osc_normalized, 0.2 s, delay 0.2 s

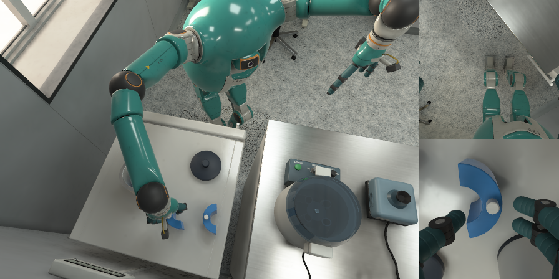R 505 -560 108, -1 -4 -100, -28 -96 4, 46, tips 0 -32 145, 12 31 147, -12 31 146. L 482 134 292, 0 0 -100, 0 -100 0, 126, tips 0 75 145, 12 -74 147, -12 -74 147. Base. Camera 682 -484 878, -39 21 -90, 52 85 -3

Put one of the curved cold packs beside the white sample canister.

[-0.002, -0.017, -0.068, 0.000, 0.000, 0.015, 0.53, 0.000, 0.070, 0.000, 0.000, -0.073, 0.000, 0.000, -0.072, 0.000, 0.000, 0.000, 0.000, 0.000, 0.000, 0.000, -1.00, 0.000, 0.000, 0.000, 0.000, 0.000, 0.000, 0.000, 0.000, 0.000, 0.000, 0.000, 0.000]
